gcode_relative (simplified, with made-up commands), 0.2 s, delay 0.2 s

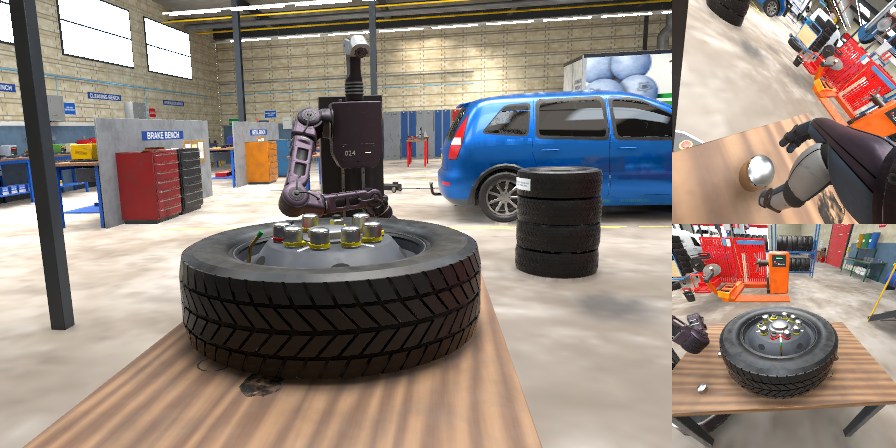R 167 117 64, 0 0 -100, -21 98 0, 58, tips 12 4 105, 20 75 106, 6 75 105, -8 33 55, -18 32 50. Base. Camera 1972 -243 463, -98 8 -17, 9 100 -3

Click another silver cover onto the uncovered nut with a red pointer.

G91 G1 X-2.2 Y-0.8 Z-5.8 A0.0 B0.0 C0.0 S58.9
